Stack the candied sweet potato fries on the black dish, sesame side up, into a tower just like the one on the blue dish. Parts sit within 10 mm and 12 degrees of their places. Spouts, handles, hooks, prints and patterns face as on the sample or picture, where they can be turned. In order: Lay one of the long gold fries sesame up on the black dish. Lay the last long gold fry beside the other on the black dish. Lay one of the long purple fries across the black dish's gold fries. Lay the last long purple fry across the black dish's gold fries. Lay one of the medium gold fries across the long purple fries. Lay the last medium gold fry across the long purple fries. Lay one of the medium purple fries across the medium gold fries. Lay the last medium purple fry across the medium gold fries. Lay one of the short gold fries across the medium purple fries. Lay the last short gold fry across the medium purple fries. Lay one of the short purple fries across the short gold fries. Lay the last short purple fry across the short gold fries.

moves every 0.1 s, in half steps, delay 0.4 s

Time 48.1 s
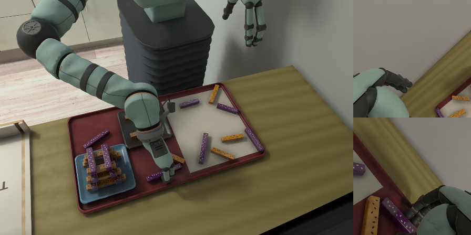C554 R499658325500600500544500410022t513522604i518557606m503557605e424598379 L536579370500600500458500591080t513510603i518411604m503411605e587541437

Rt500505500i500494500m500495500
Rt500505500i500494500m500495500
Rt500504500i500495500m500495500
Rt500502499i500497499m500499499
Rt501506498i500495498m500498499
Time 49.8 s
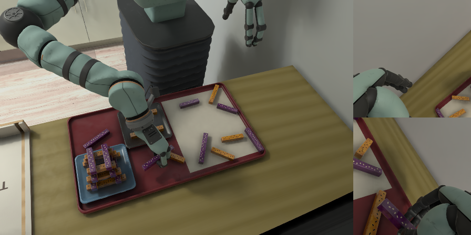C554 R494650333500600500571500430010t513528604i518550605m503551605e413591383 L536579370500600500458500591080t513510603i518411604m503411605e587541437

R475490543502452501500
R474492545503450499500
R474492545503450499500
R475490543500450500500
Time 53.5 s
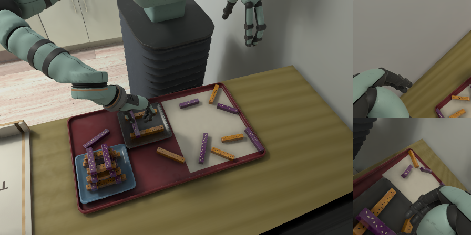C554 R484647357500600500597500524022t513522605i518557605m504557605e403588388 L536579370500600500458500591080t513510603i518411604m503411605e587541437

R597504473498530499500
R591506474498528499500
R583506476497526501500
R568508482497522501500
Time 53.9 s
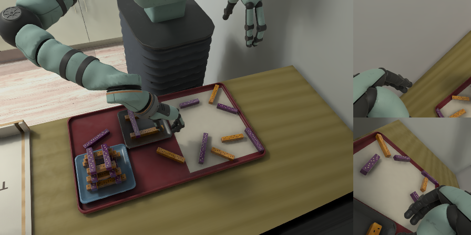C554 R508648349500600501600500500022t513522605i518557605m504557605e419593380 L536579370500600500458500591080t513510603i518411604m503411605e587541437

R548510489497516498500
R524504495
R507500500
hold
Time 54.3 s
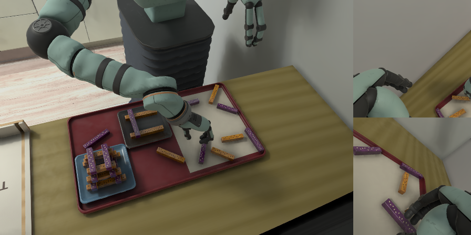C554 R524651345499600501599501484022t513522605i518557605m504557605e435595375 L536579370500600500458500591080t513510603i518411604m503411605e586541437

hold
R499514502
R499528502
R501520503500502500500
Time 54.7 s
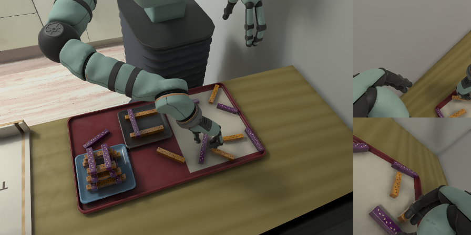C554 R527652344500600500598500481022t513522605i518557605m504557605e437596375 L536579370500600500458500591080t513510603i518411604m503411605e586541437

hold
R494498503
R488496505
R487496506
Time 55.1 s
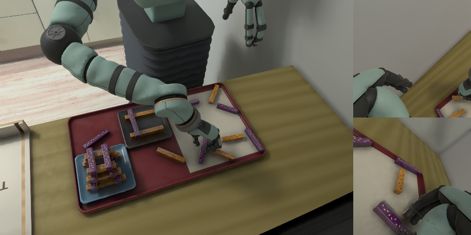C554 R527656344500600500598500480022t513522605i518557605m504557605e438598376 L536579370500600500458500591080t513510603i518411604m503411605e586541437

R487496506
R493498505
R498502503
R501508503
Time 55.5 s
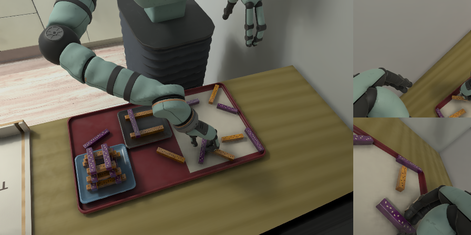C554 R524656344500600500598500480022t513522605i518557605m504557605e436598376 L536579370500600500458500591080t513510603i518411604m503411605e586541437

R501510503
R501506503
hold
hold
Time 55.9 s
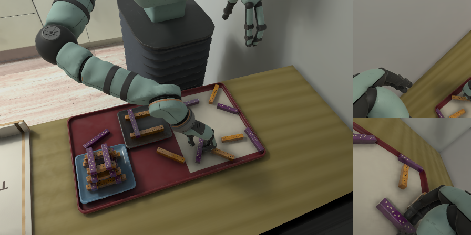C554 R523657344500600500598500480022t513522605i518557605m504557605e435599376 L536579370500600500458500591080t513510603i518411604m503411605e586541437

hold
Rt500506500i500495500m499496500
hold
Ri500495500m500495500
Rt500503500i500496500m500495500
Rt500503499i500498499m500499500
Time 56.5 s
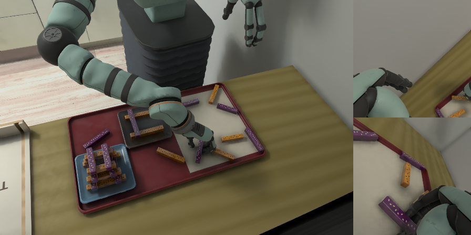C554 R523659344500600500598500480021t513523605i518556605m504556605e435600376 L536579370500600500458500591080t513510603i518411604m503411605e586541437

Rt501507498i499496499m500499499
R501492503m500500499
R501484503i500496499m500498499
R493472508500496500500
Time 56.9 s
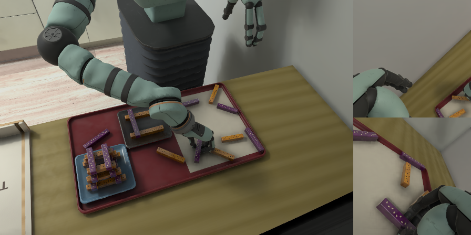C554 R523659344500600500598500480011t513527605i518551605m503552605e435600376 L536579370500600500458500591080t513510603i518411604m503411605e586541437

R482460515500490500500
R462458529500482500500
R438468543500470500500
R422476552502464501500
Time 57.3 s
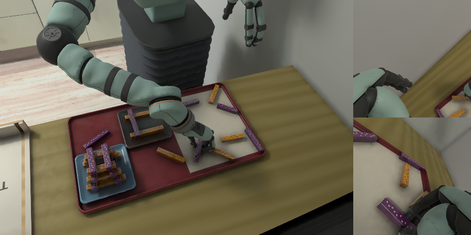C554 R523657344500600500598500480010t513529604i518551605m503552605e434598376 L536579370500600500458500591080t513510603i518411604m503411605e586541437

R418480554502462501500
R422484552500460500500
R427488550502462501500e445482526
R437492544502470501500e456484523
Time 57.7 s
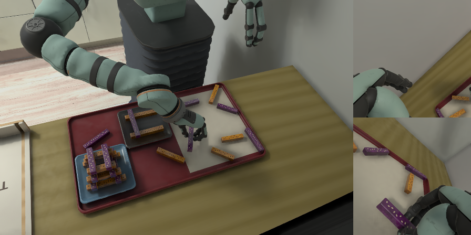C554 R513649351500600499600500497010t513529604i518551605m503552605e421594379 L536579370500600500458500591080t513510603i518411604m503411605e586541437

R453498533502476501500e468490519
R469500521502484501500
hold
hold
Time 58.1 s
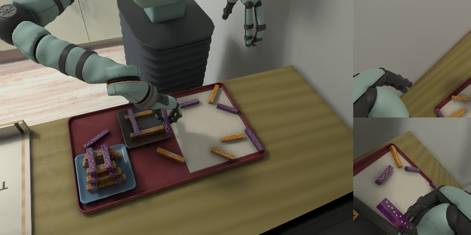C554 R495647362500600499597500525010t513529604i518551605m503552605e408590385 L536579370500600500458500591080t513510603i518411604m503411605e587541437

R502498504
hold
R501506503
R500522500
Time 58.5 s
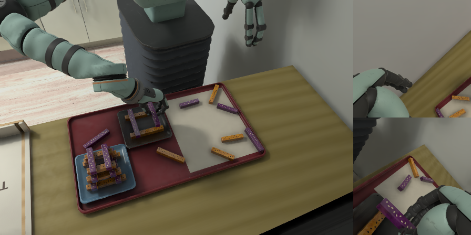C554 R490647365500600500594500534010t513529604i518551605m503552605e405589387 L536579370500600500458500591080t513510603i518411604m503411605e587541437

R500528500
R499520502499502502500t499506499i499496499
R501508503
hold
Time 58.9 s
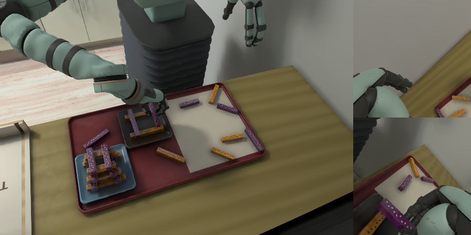C554 R490649365500600500594500534010t513529604i518551605m503552605e406590387 L536579370500600500458500591080t513510603i518411604m503411605e587541437

R501498503
hold
hold
Rt500503499i500498499m500499500
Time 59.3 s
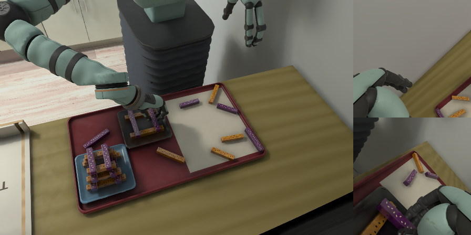C554 R490653365500600500594500533010t512529605i517551605m503552605e406592387 L536579370500600500458500591080t513510603i518411604m503411605e587541437

R501498503t501500500i501500500m500499500
Rt500499500i500501500m500501500
Rt500498500i500502500m500502500
Rt500498500i499503500m500503500
R501496503t500497500i500503500m500503500
R501488503t500491500i500508500m500508500
R504478505t501490500i500508500m500509500
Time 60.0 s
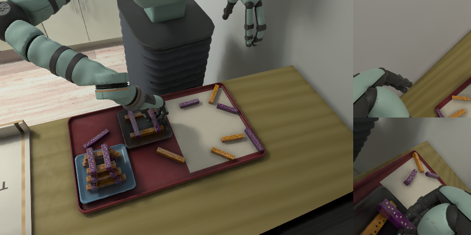C554 R490653365500600500594500533013t512527605i518552605m503553605e406592387 L536579370500600500458500591080t513510603i518411604m503411605e587541437

R515468511500504500500m500506500
R528464519500512500500i500503500
R552476535500522500500
R570490547500528500500
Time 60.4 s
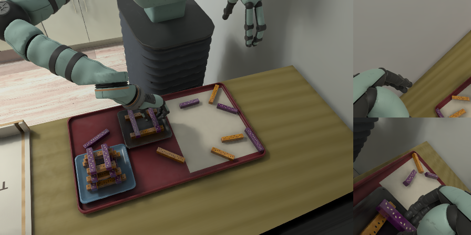C554 R490651365500600500594500533027t512520605i517559605m503560605e406591387 L536579370500600500458500591080t513510603i518411604m503411605e587541437

R579498551498532499500
R581502552498534499500
R580504553501534498500
R578504552501534498500
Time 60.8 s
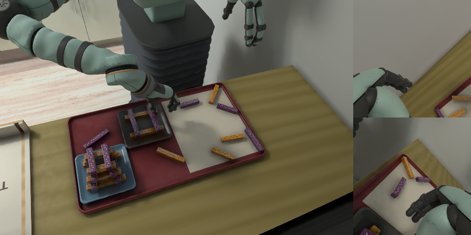C554 R500647372499600500598501518034t513516605i517562605m503563605e410589384 L536579370500600500458500591080t513510603i518411604m503411605e587541437

R578502552500534500500
R579504551498532499500
R574506548499532497500
R566506545501530498500
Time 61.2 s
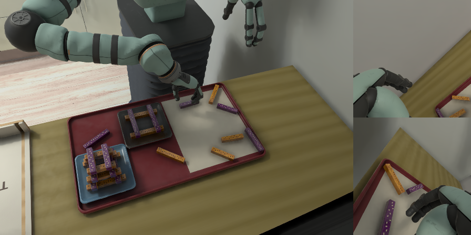C554 R518648383499600500600501493034t513516605i517562605m503563605e423595379 L536579370500600500458500591080t513510603i518411604m503411605e586541437

R552506537500522500500
R538508527500516500500
R520504514
hold
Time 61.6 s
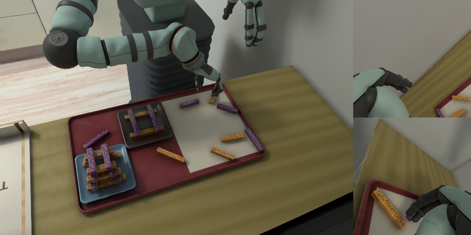C554 R534650393500600500595500469034t513516605i517562605m503563605e442604377 L536579370500600500458500591080t513510603i518411604m503411605e586541437

R498498503498500499500
hold
hold
R500520500500498500500t500505500i500497500m500497500
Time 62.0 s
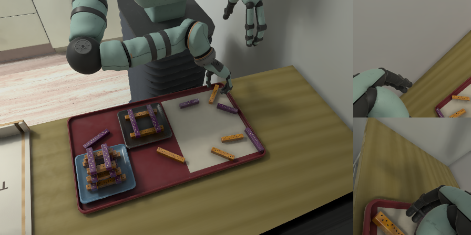C554 R540652396500600500593500463034t513516605i517562605m503563605e449607378 L536579370500600500458500591080t513510603i518411604m503411605e586541437

R498540499500496500500t500510500i500492500m500492500
R497532501500496500500t500513500i500488500m500488500
R499514502t500506500i500494500m500490500
Rt500505500i500494500m500495500
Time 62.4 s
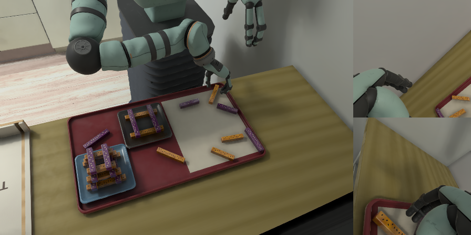C554 R539654396500600500593500463033t513517605i517562605m503562605e448609378 L536579370500600500458500591080t513510603i518411604m503411605e586541437

Rt500504499i500497500m500499500
Rt501508497i500495498m501499499
Ri500496498
Rt500507498i500495498m500497499
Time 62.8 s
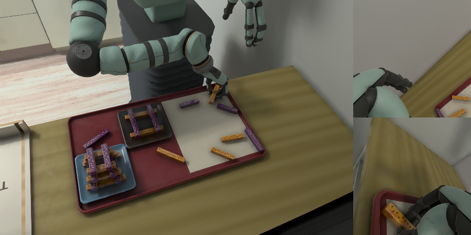C554 R539659396500600500594500465012t513526605i517552606m503551605e447611379 L536579370500600500458500591080t513510603i518411604m503411605e586541437

Ri500494499
hold
hold
R501488503
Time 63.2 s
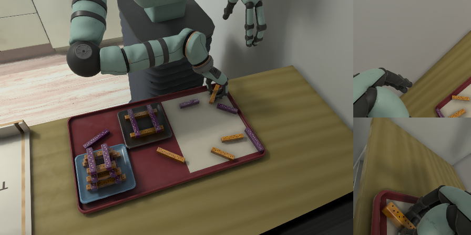C554 R539659396500600500594500465010t513529604i518551605m504552605e447611379 L536579370500600500458500591080t513510603i518411604m503411605e586541437

R497478501500502500500
R484466495500506500500
R468458488500514500500
R441464475500526500500
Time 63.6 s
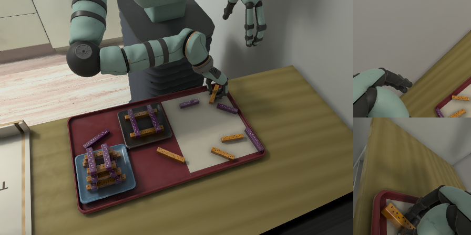C554 R539657396500600500593500465010t513528604i518550606m503551605e447611379 L536579370500600500458500591080t513510603i518411604m503411605e586541437

R419472464500534500500
R410478459500538500500
R408482458500540500500
R407484460499540502500
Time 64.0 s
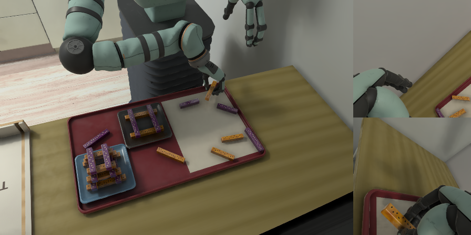C554 R529650391500600500587500451010t512528604i518550606m503551605e440606378 L536579370500600500458500591080t513510603i518411604m503411605e586541437

R407484460501540503500
R408484458501540503500
R408486458499540502500
R414486461500538500500t502507498i500496498
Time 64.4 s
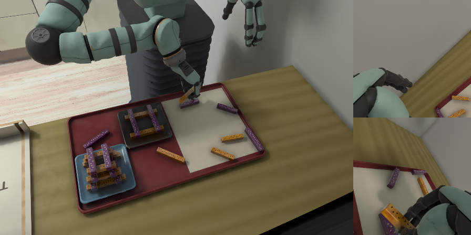C554 R511647383501600500572499430010t512528604i518550606m503551605e422600380 L536579370500600500458500591080t513510603i518411604m503411605e587541437

R422488466499534502500
R437494473499526502500
R455498481499520502500
R477500491
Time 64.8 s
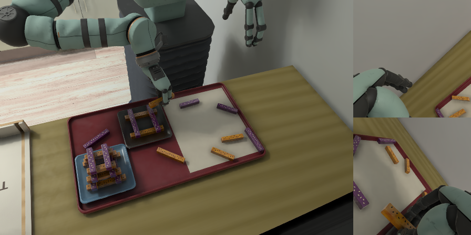C554 R489644372501600500545500411010t513528604i518550605m503551605e406591387 L536579370500600500458500591080t513510603i518411604m503411605e587541437

hold
hold
hold
R502514504500496500500
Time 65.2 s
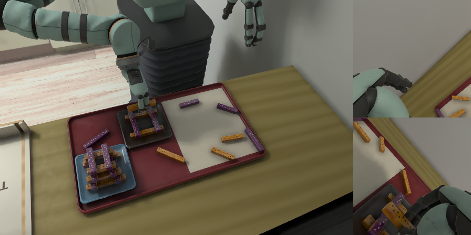C554 R481644368500600500534500406010t514528604i518550605m503551605e399586391 L536579370500600500458500591080t513510603i518411604m503411605e587542437

R501528505500492500500
R500524504
R499514502
hold
hold
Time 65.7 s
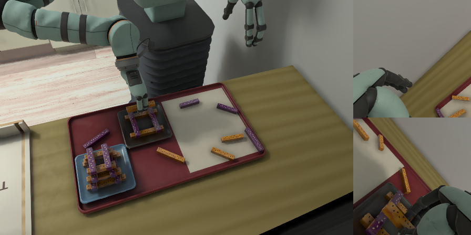C554 R481647369500600500537500407010t514528604i518550605m503551605e399588392 L536579370500600500458500591080t513510603i518411604m503411605e587541437

hold
R502498504t500504499i500497499m500499499
R502500501t501500500i500499500m500499500
Rt500499500i500501500m500501500
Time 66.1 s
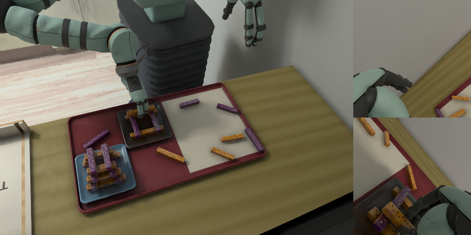C554 R481650369500600500537500407010t514528604i518550605m503551605e399590392 L536579370500600500458500591080t513510603i518411604m503411605e587541437

R501498503t500498500i500502500m500502500
Rt500498500i500503500m500503500
R501496503t500497500i500503500m500504500
R501486503t500492500i500508500m500509500
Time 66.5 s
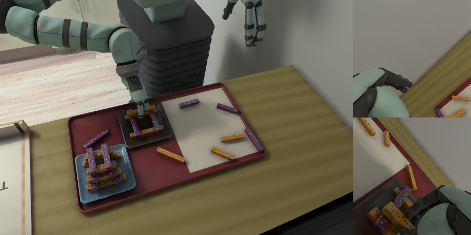C554 R481650368500600500537500407013t514526605i518552605m503552605e399590392 L536579370500600500458500591080t513510603i518411604m503411605e587541437

R503476502t499491500i500509500m500509500e503482495
R507462495500506500500
R513456485500514500500
R526472464500528500500
R538492446500542500500
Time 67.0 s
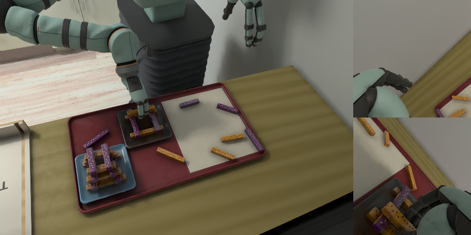C554 R481648369500600500538500407023t514521605i518557605m503558605e399588392 L536579370500600500458500591080t513510603i518411604m503411605e587541437

R545506438500546500500
R547514439497546501500
R546518441497548501500
R543518442498548499500
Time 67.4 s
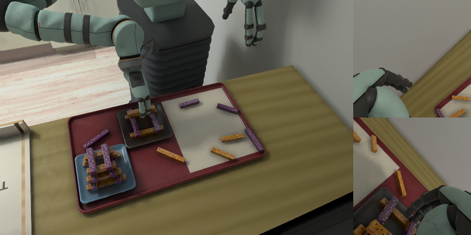C554 R485642362500600500522500402033t513516605i518562605m503562605e408589385 L536579370500600500458500591080t513510603i518411604m503411605e587541437

R542518443498546499500
R539518449497542501500
R530518460497532501500
R521516473498522499500
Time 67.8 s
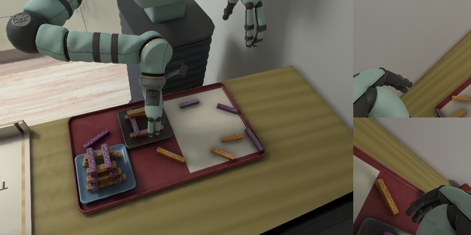C554 R495646348500600501486501401034t513516605i518562605m503563605e426596378 L536579370500600500458500591080t513510603i518411604m503411605e586541437

R510508487498512499500
R503500499
hold
hold
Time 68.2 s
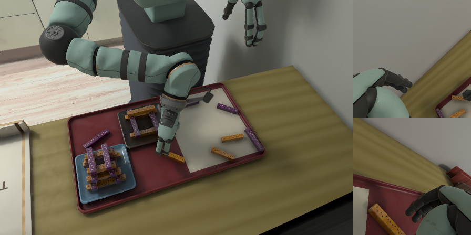C554 R503651337500600500459500409034t513516605i518562605m503563605e440599375 L536579370500600500458500591080t513510603i518411604m503411605e586541437

R501504505500496500500
R501510505500492500500
R501520505
R500526504
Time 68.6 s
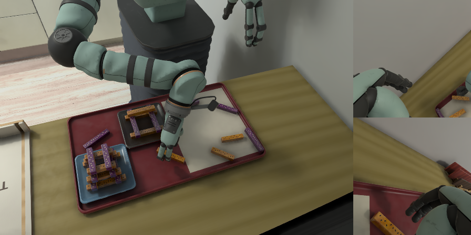C554 R503651336500600500456500410034t513516605i518562605m503563605e441599375 L536579370500600500458500591080t513510603i518411604m503411605e586541437

R501520503
R501514503
hold
hold
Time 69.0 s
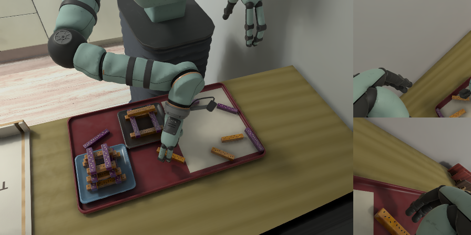C554 R504656337500600500459500409034t513516605i518562605m503563605e441602376 L536579370500600500458500591080t513510603i518411604m503411605e586541437

R501496503
hold
Rt500504500i499498500m500497500
Rt500510500i499492500m500492500
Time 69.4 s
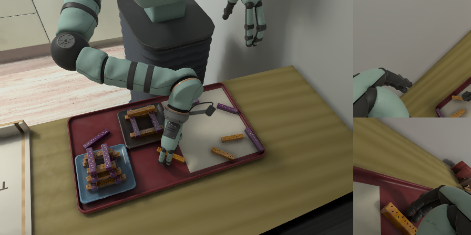C554 R504659337500600500459500409033t513516605i518562605m503563605e441603377 L536579370500600500458500591080t513510603i518411604m503411605e586541437

Rt500513500i500488500m500488500
Rt500502499i500497500m500499500
Rt500507498i500497499m500498499
Rt500508498i500496499m500498499
hold
Rt500496501i500502501m500497501
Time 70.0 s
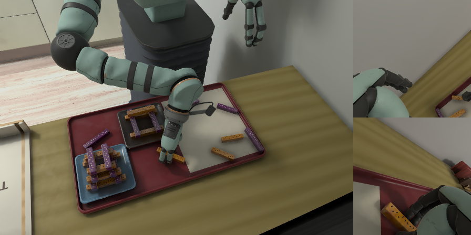C554 R504659337500600500459500409017t513525604i518554605m503555605e441603377 L536579370500600500458500591080t513510603i518411604m503411605e586541437

Rt500499500i499500500m500501500
Rt501504499i500497499m501500500
Ri500495499m501499499
R501488503
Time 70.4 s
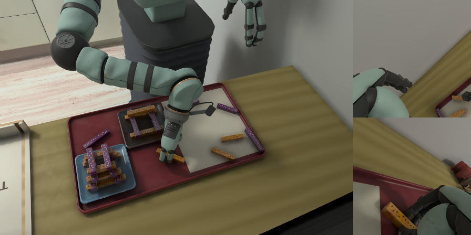C554 R504659337500600500459500409011t513529604i518553605m503553605e441603377 L536579370500600500458500591080t513510603i518411604m503411605e586541437

R500476504500498500500t500504499
R491462511500490500500m500498500
R482454522500480500500t500505499
R470458536500464500500
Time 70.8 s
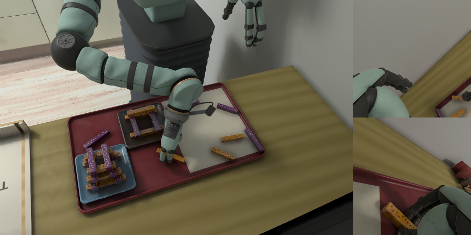C554 R504657337500600500459500409011t513529604i518552605m504553605e441603377 L536579370500600500458500591080t513510603i518411604m503411605e586541437

R462466545500452500500
R459470548499448502500
R457476549501448503500
R460480546502450501500t501506499i500496499m500497499
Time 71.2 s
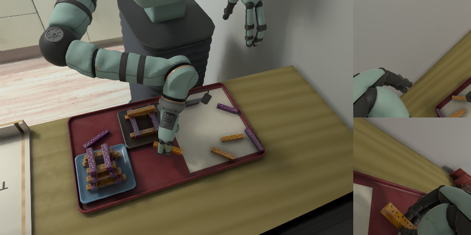C554 R500650341500600500475500403010t513529604i518552605m504553605e432598377 L536579370500600500458500591080t513510603i518411604m503411605e586541437

R464482542502454501500e428464532
R471488534502464501500e444470528
R479496525500474500500e462480522
R489498515500486500500
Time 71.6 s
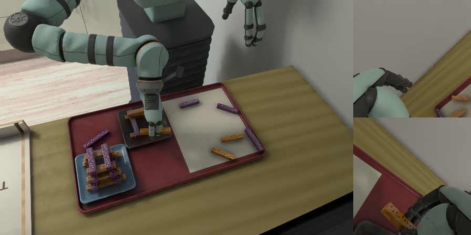C554 R489644352500600499518499402010t513529604i518552605m504553605e413593383 L536579370500600500458500591080t513510603i518411604m503411605e587541437

hold
hold
hold
R501514503
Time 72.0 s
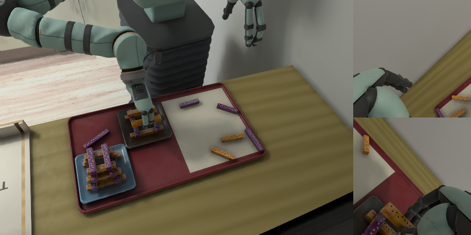C554 R485644356500600499534499406010t513529605i518552605m504552605e404588388 L536579370500600500458500591080t513510603i518411604m503411605e587542437

R501528503
R499524502500498500500
R501514503
R501506503
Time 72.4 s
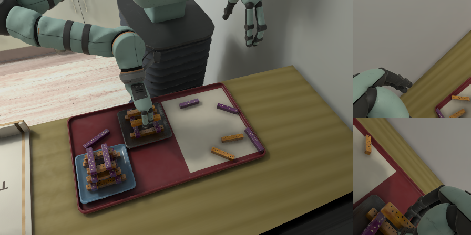C554 R485645356500600500534500406010t513529605i518552605m504552605e404588388 L536579370500600500458500591080t513510603i518411604m503411605e587542437

hold
hold
hold
Rt501504498m500498499
